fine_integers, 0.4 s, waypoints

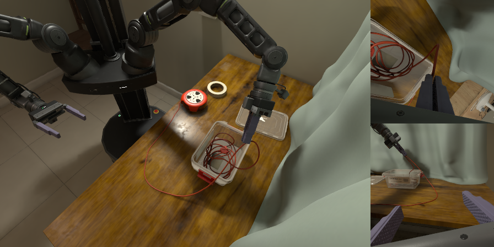R 409 -126 158, 57 81 -12, 81 -54 23, 110. L 610 518 222, 56 -32 -76, 78 -11 62, 4. Camera 895 267 742, -59 9 -80, 15 99 0
40948,-12633,15796,-16975,-11555,-17031,11000,61033,51777,22177,19332,15403,3396,354

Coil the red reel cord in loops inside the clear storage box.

40941,-12650,15795,-16966,-11531,-17040,11000,53991,52839,15504,20041,17845,1956,35
